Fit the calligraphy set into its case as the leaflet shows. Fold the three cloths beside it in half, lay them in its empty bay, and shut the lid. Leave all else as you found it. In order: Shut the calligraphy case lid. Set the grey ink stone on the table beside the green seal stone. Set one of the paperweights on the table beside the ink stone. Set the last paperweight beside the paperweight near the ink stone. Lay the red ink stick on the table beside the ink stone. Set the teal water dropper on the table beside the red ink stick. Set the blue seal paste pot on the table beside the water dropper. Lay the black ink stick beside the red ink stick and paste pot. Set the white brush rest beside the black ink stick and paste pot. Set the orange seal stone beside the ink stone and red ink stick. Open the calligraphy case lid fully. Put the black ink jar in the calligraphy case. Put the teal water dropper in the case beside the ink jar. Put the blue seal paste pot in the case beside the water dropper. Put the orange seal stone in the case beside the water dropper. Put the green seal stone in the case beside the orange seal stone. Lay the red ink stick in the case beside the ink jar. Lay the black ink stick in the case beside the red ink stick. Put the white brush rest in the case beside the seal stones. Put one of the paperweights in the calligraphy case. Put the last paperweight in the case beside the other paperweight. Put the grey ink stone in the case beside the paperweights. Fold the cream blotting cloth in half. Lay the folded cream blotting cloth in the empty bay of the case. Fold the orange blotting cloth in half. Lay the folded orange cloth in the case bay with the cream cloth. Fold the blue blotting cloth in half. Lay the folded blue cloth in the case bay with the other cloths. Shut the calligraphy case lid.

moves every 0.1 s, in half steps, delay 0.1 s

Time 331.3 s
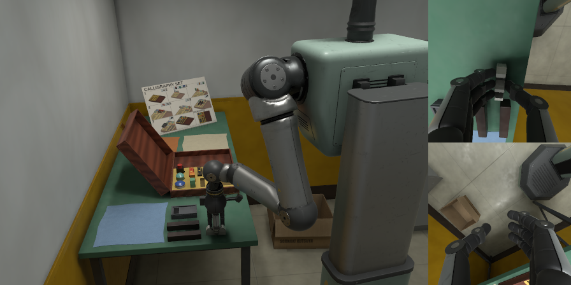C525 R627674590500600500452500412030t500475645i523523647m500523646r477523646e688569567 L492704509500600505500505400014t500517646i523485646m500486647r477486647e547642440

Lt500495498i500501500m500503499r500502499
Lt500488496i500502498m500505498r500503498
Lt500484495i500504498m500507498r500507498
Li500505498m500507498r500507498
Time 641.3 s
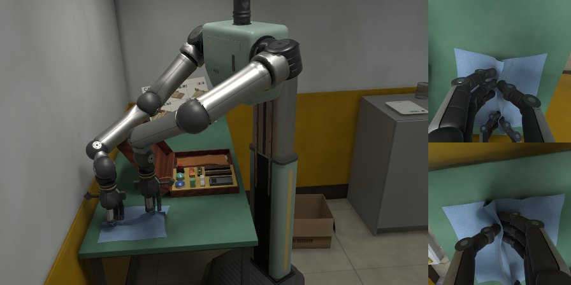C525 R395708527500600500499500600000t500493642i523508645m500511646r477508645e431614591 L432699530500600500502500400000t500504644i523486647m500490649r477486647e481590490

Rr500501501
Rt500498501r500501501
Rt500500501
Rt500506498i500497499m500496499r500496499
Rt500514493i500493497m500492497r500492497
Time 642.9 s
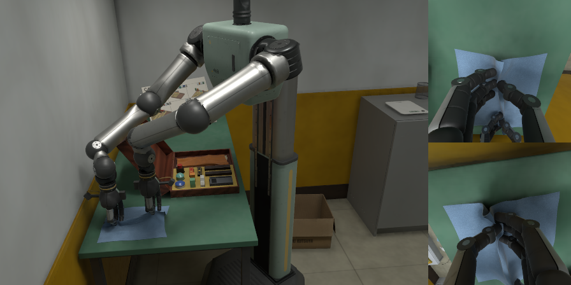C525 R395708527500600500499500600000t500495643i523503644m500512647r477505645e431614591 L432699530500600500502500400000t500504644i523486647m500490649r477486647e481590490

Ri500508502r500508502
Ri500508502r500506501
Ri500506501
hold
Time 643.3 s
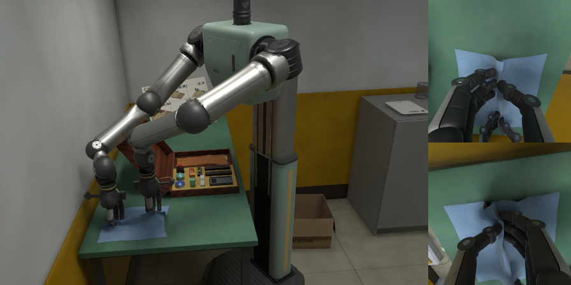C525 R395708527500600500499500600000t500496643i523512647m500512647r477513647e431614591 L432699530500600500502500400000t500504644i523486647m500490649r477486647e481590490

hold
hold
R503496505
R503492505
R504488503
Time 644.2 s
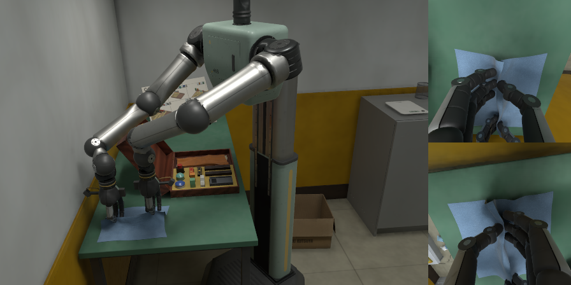C525 R395704528500600500500500600000t500497642i523515647m500513648r477515647e430614593 L432699530500600500502500400000t500504644i523486647m500490649r477486647e481590490

R504476503500500500500
R504484503
hold
hold
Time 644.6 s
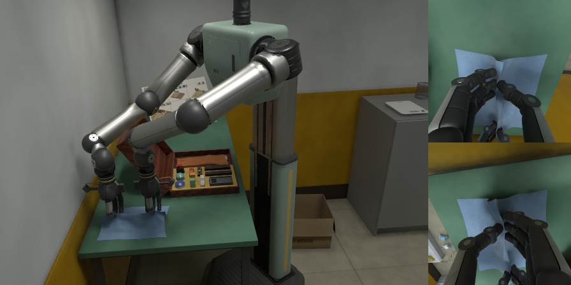C525 R395701528500600500500500600000t500497642i523515647m500513648r477515647e429614594 L432699530500600500502500400000t500504644i523486647m500490649r477486647e481590490

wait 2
R504490501 L502490500
R504480503 L504482501
R504472503500498500500 L504474499
R504468503500496500500 L504470499500498500500
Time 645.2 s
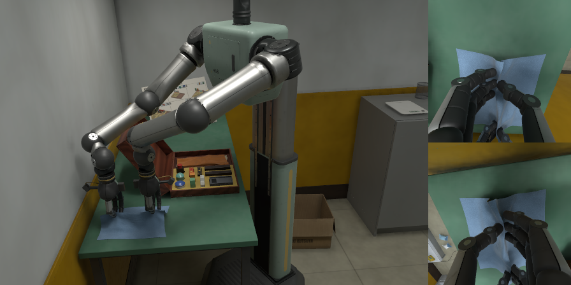C525 R395698528500600500500500600000t500497642i523515647m500513648r477515647e428613594 L432697530500600500502500400000t500504644i523486647m500490649r477486647e481589489

R504468503 L504470499
R504468501 L506474501
R503468494500498502500e476466496 L506476499
R505468497e455440501 L506472499
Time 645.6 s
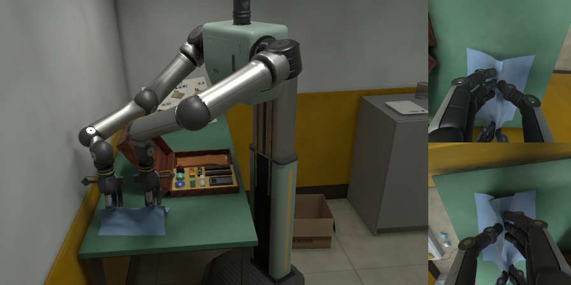C525 R396692528500600499498501600000t500497642i523515647m500513648r477515647e428612594 L432691529500600500503500400000t500504644i523486647m500490649r477486647e482586487

R507464507e447426504 L508466499500498500500
R511460510503500496500e461434504 L512462500
R513458506e472444499 L512458500
R514458502e478452498 L514460498
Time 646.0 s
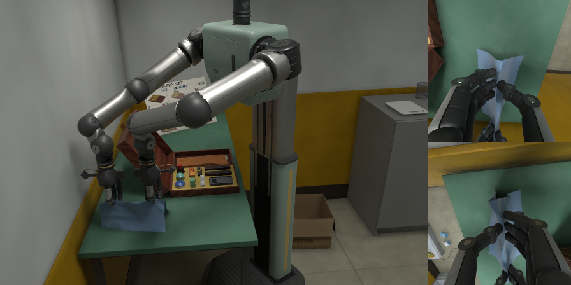C525 R397684528500600500497500600000t500497642i523515647m500513648r477515647e416597596 L434683529500600500504500400000t500504644i523486647m500490649r477486647e483581483

R510468502e486466498 L512472498
R508478501e492476497 L506480499
R506488501 L504490501
hold
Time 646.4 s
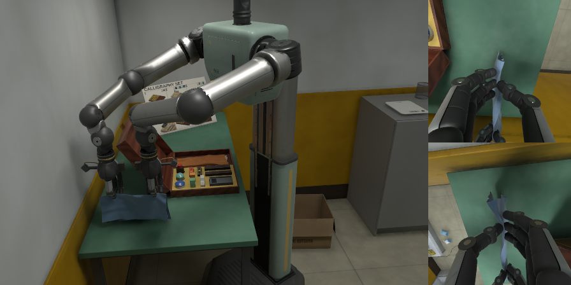C525 R399679528500600500497500600000t500497642i523515647m500513648r477515647e414592597 L436678529500600500504500400000t500504644i523486647m500490649r477486647e483579481

hold
hold
hold
hold
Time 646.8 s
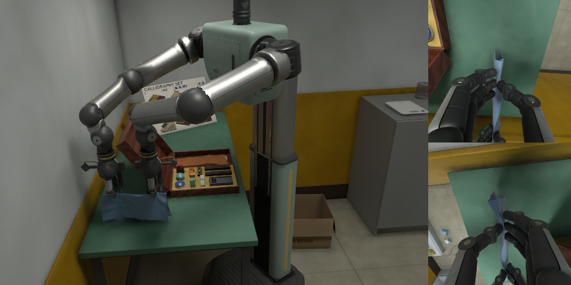C525 R399678528501600500497500600000t500497642i523515647m500513648r477515647e414592597 L436678529500600500504500400000t500504644i523486647m500490649r477486647e483579481

hold
R502498498 L502498500
hold
R504498501
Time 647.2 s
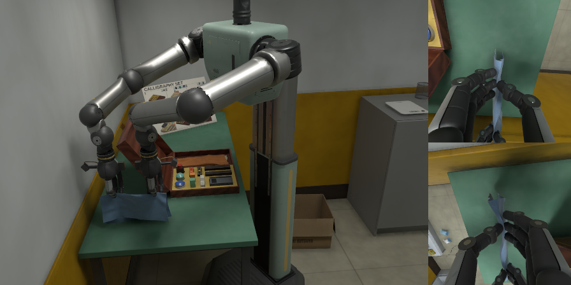C525 R399678528501600500497500600000t500497642i523515647m500513648r477515647e414592596 L436678529500600500504500400000t500504644i523486647m500490649r477486647e483579481

hold
hold
hold
hold
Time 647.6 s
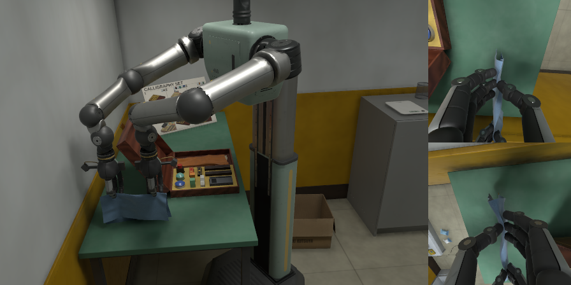C525 R399678528501600500497500600000t500497642i523515647m500513648r477515647e414592596 L436678529500600500504500400000t500504644i523486647m500490649r477486647e483579481

hold
hold
hold
R506494503500502502500 L506494499500504502500e501492496
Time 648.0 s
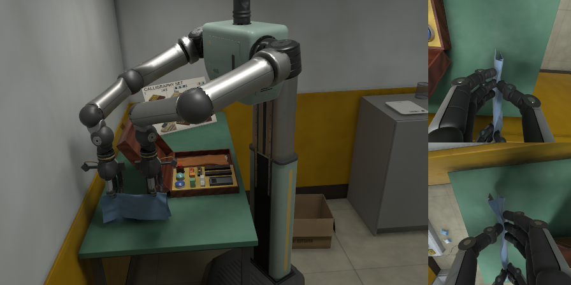C525 R399678528501600500497500600000t500497642i523515647m500513648r477515647e414592596 L436678529500600500504500400000t500504644i523486647m500490649r477486647e483579481

R510490504500506502500e496492499 L511490496500506502500e501480494
R515488505500510500500e494484501 L513486492500510500500e502476490
R519484507500512500500e491482505 L518484491500512500500e504474488
R524478512500518500500e488478510 L524480488500518500500
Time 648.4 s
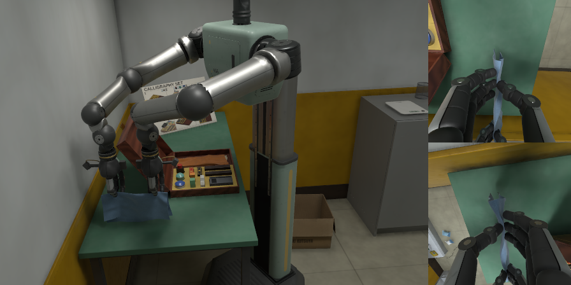C525 R401677528500600500501500600000t500497642i523515647m500513648r477515647e413590598 L437676528500600500499500400000t500504644i523486647m500490649r477486647e484576480

R532472515500522500500e486474512 L531474483500522498500
R538470516500524500500e486472512 L535470481500526500500
R544472517502526500500e489472508 L537470482500526500500
R546472518502526500500e491474509 L537472484500526500500
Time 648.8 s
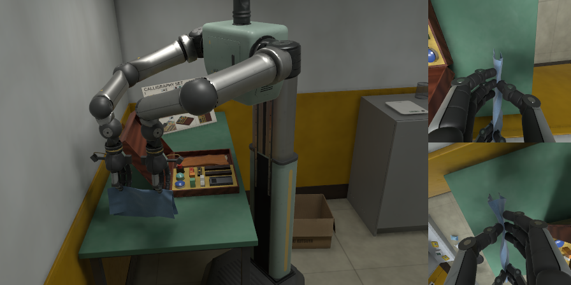C525 R408671532500600499519501598000t500498642i523515647m500513648r477515647e409583602 L444671524499600500481500402000t500504644i523486647m500489649r477486647e488569473

R547474520500526500500e490476511 L539476486500526500500
R549476520500526498500e492480509 L537478486500526500500
R547480520500526498500e495484505 L536480488500526498500
R549482520500526500500e493472503 L538482490500524498500
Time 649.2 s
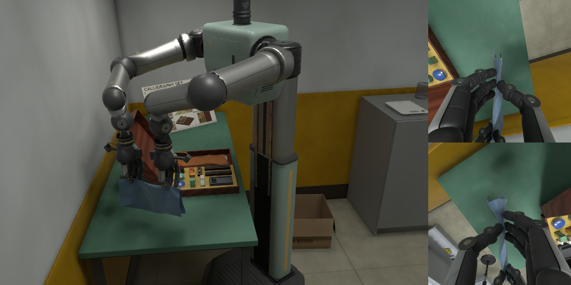C525 R418666536500600500538500593000t500498642i523515647m500513648r477515647e407579605 L452666521499600500462500408000t500504644i523486647m500489649r477486647e493564467

R553482523500524500500e491460503 L538482492500524500500
R553482525500524500500e494460499 L537482496500524500500
R556482529502524498500e497460495 L538482500500524500500
R558484532500524498500e496456497 L539484506500524500500
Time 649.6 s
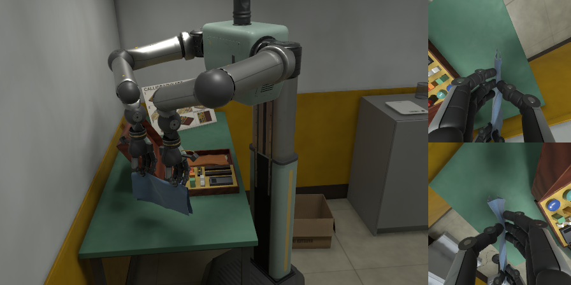C525 R429662541499600499554501584000t500498642i523515647m500513648r477515647e405570605 L460662519500600500445500416000t500504644i523486647m500489649r477486647e498561464

R557486534500524500500e499456496 L539486508500524500500e507476497
R557486536500524500500e502456490 L539486510500524498500e502466500
R559488536500524500500e504454487 L538486514500524498500e500472502
R561490536500522498500e507456483 L540490517500522500500e502486500
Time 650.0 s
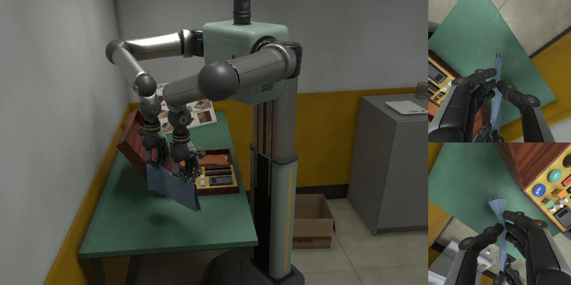C525 R440660547499600499567501574000t500498642i523515647m500513648r477515647e405562604 L467659520500600500432500426000t500504643i523486647m500489649r477486647e499557463

R557490536500520498500e506466487 L538490516500520500500
R544494529502516500500 L530494513500516500500
R531496519500512500500 L519496509500510500500
R520498511500508498500 L513498508500506500500
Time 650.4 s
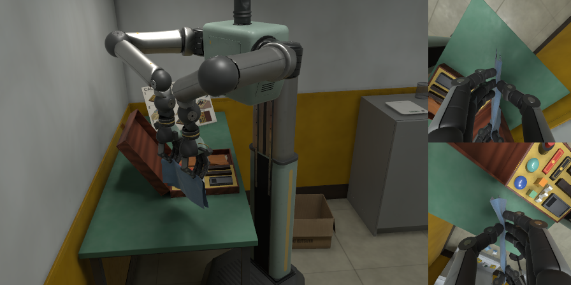C525 R453658554499600500578501562000t500498642i523515647m500513648r477515647e407556600 L475658524500600500422500438000t500504643i523486647m500489649r477486647e499554463

R511498508 L507498505500504500500
R507498505
L504498503
hold
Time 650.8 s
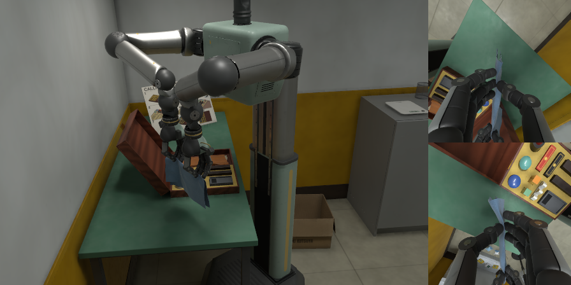C525 R455658556500600500580500560000t500498642i523515647m500513648r477515647e407556600 L476657524500600500420500440000t500504643i523486647m500489649r477486647e499554463

hold
hold
hold
R500500502
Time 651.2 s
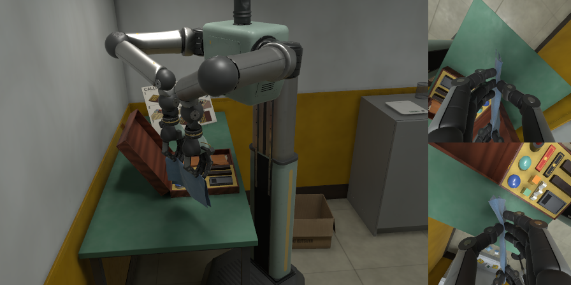C525 R455658556500600500580500561000t500498642i523515647m500513648r477515647e407556600 L477657525500600500420500440000t500504643i523486647m500489649r477486647e499554463

hold
hold
hold
L500500502
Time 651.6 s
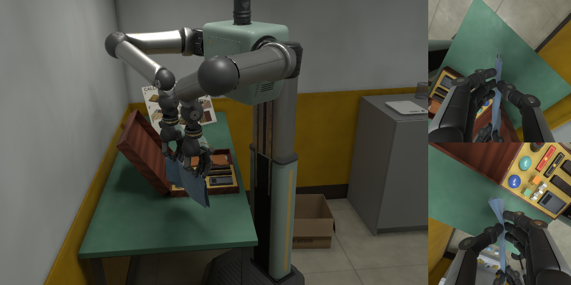C525 R454658556500600500580500561000t500498642i523515647m500513648r477515647e407556600 L476657525500600500420500440000t500504643i523486647m500489649r477486647e499554463

hold
L502498502
B500500499
B499501492
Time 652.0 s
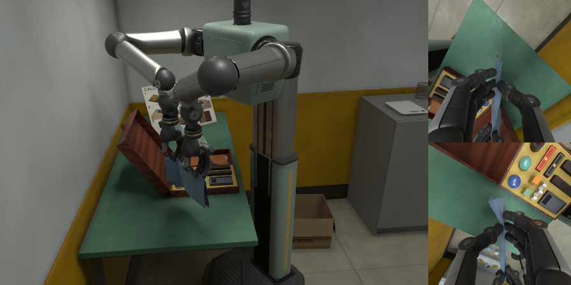C525 R454658556500600500580500561000t500498642i523515647m500513648r477515647e407556600 L476657525500600500420500440000t500504643i523486647m500489649r477486647e499555463

B496501480
B493502467
B491504455
B490505445
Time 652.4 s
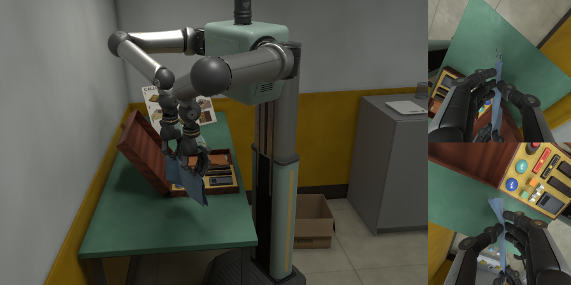C525 R454658560500600500583500556000t500498642i523515647m500513648r477515647e409556608 L474658528500600500417500445000t500503643i523486647m500489649r477486647e493555466

B488505435
B488505431
B487506427
B486506426
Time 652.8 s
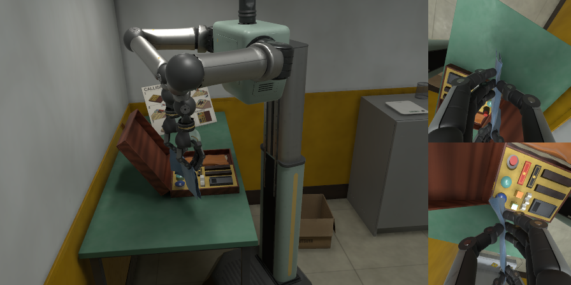C525 R455658577500600500592500539000t500498642i523515647m500513648r477515647e420556632 L469657542500600500408500461000t500503643i523486647m500489649r477486647e476554477

B486506427
B488506432
B489505436
B490504446
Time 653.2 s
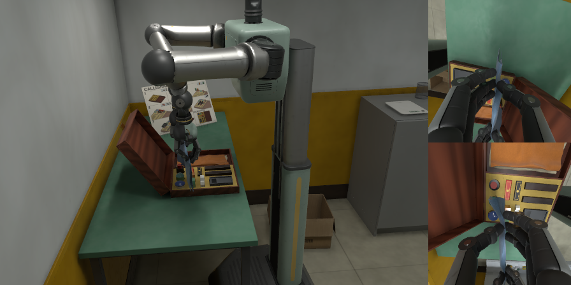C525 R461658596500600500598500518000t500498642i523515647m500513648r477515647e438556657 L466657558500600500402500483000t500503643i523486647m500489649r477486647e458554493

B492503456
B494503469
B497502481
B499500491
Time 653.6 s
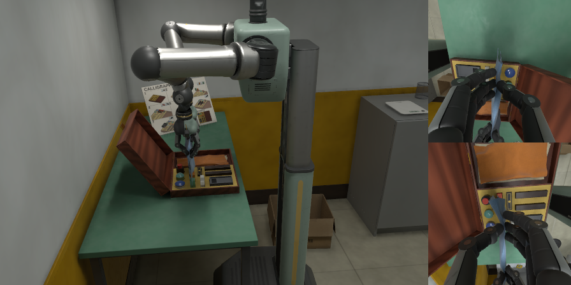C525 R466658607500600500600500504000t500498642i523515647m500513648r477515647e452556671 L466657569500600500400500496000t500503643i523486647m500489650r477486647e450555505

B499500491
B499501482
B498502470
B497502458
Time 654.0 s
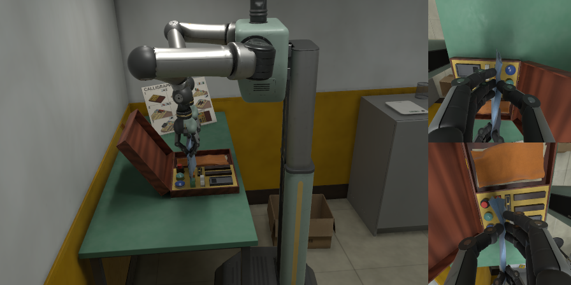C525 R467658609500600500600500500000t500498642i523515647m500514648r477515647e456556674 L466658571500600500400500500000t500503643i523486647m500489650r477486647e447555509

B496502448
B496503440
B496504433
B496504427
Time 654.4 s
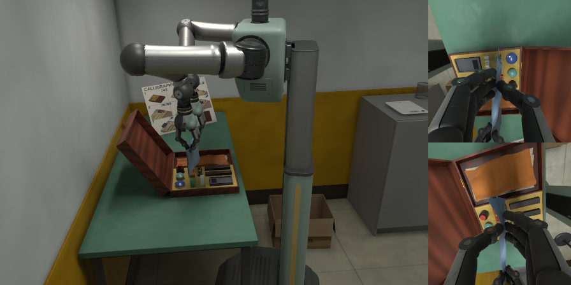C525 R473658621500600500599500485000t500498642i523515647m500514648r477515647e471556686 L466657584500600500401500515000t500503643i523486647m500489650r477486647e437554525

B496504425
B495504424
B495504423
B495503427
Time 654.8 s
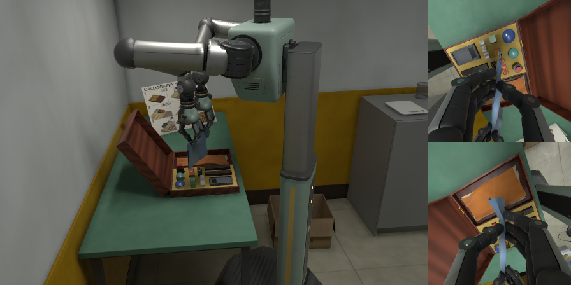C525 R483658636500600500593500463000t500499642i523515647m500514648r477515647e497556700 L468657602500600500407500538000t500503643i523486647m500489650r477486647e427554551

B496503431
B496503435
B496503444
B497503454
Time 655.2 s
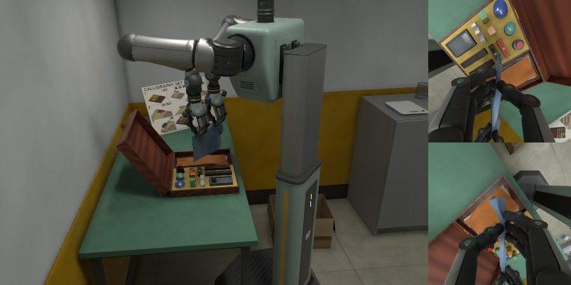C525 R497658648500600500583500444000t500499642i523515647m500514648r477515647e524556708 L475657618500600500417500556000t500503643i523486647m500489650r477486647e424554577

B498502463
B499501474
B499500487
hold
